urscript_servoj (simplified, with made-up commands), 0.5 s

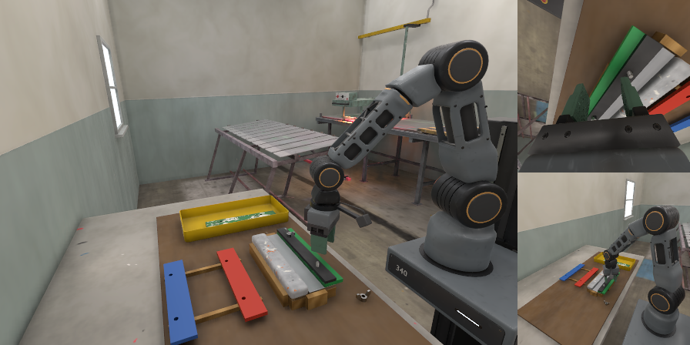R joints 22 10 128 -1 42 31, 378 -127 1014, -1 -1 -100, 79 61 -1, 51. Torso joints 563. Base. Camera 746 401 1404, -33 -89 -30, -93 36 -3
servoj([0.3769, 0.1809, 2.2307, -0.0115, 0.7335, 0.5462])
rq_move(116)
set_torso([0.563])
set_base([0.000, 0.000, 0.0000])

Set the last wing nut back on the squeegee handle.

servoj([0.2255, 0.0939, 2.3449, -0.0062, 0.7076, -0.1955])
set_base([0.000, 0.000, 0.0003])
